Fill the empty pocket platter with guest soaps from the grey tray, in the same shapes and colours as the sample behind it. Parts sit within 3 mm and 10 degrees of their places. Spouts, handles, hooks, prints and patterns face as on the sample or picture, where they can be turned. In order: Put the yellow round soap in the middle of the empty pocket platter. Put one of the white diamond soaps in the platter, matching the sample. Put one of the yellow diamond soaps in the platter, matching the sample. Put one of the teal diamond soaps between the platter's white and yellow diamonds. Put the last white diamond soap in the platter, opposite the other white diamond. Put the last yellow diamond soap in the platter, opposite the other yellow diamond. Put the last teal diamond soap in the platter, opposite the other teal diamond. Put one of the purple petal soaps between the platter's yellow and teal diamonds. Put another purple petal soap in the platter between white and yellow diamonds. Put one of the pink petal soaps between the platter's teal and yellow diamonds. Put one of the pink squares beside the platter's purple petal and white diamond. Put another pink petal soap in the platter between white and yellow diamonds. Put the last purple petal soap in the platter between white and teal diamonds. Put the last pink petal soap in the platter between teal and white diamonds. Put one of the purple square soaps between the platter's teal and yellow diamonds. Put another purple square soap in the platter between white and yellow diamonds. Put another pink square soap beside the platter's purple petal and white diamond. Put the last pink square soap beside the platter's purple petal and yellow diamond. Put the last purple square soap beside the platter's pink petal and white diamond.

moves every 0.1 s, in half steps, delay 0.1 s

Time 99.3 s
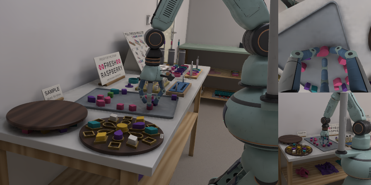C516 R515580509500600500407500463032t500476646i521512646m479512646e556442512

R500510500
R500504500
hold
hold
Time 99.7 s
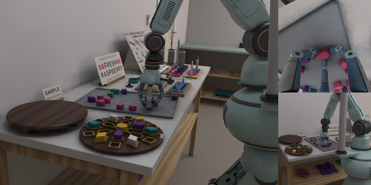C516 R515583509500600500407500462032t500476646i521512646m479512646e555443512

Rt500504500i497498500m504498500
hold
Rt500504500i497498500m504498500
Rt500504500i497498500m504498500
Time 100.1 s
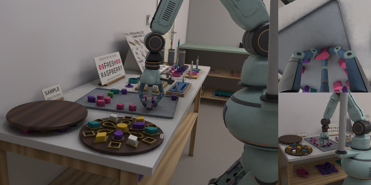C516 R515583509500600500407500462026t500479646i518511646m482511647e555443512

Rt500499500i497498500m500499500
Rt500501500i499499500m502498499
Rt500504498i495497498m506496497
Ri496498498m506497497
hold
